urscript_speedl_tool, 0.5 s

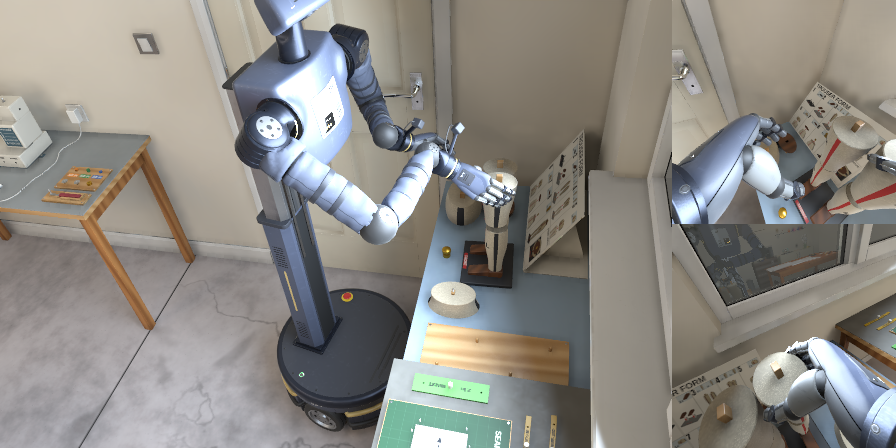R 285 1105 1280, 64 67 37, 50 1 -87, 84, tips 15 0 125, 21 99 125, 4 98 126, -12 96 122, -27 95 107. L 162 1113 1424, 57 77 -29, -45 0 -89, 77, tips 15 -1 125, 21 -92 126, 4 -93 126, -13 -93 122, -28 -94 108. Base. Camera 1477, -10 68 73, 99 15 0

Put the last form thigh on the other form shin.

speedl(in_tool([-0.009, 0.000, 0.009, 0.01, 0.01, 0.01]), a=5) # right
rq_move(73) # right
set_thumb([0.003, 0.000, -0.002]) # right
set_index([0.000, 0.000, 0.000]) # right
set_middle([0.000, 0.000, 0.000]) # right
set_ring([0.000, 0.000, 0.000]) # right
set_little([0.000, 0.000, 0.000]) # right
speedl(in_tool([0.001, 0.001, 0.001, 0.00, 0.00, 0.00]), a=5) # left
rq_move(51) # left
set_thumb([0.000, 0.000, 0.000]) # left
set_index([0.000, 0.000, 0.000]) # left
set_middle([0.000, 0.000, 0.000]) # left
set_ring([0.000, 0.000, 0.000]) # left
set_little([0.000, 0.000, 0.000]) # left
set_base([0.000, 0.000, 0.000])
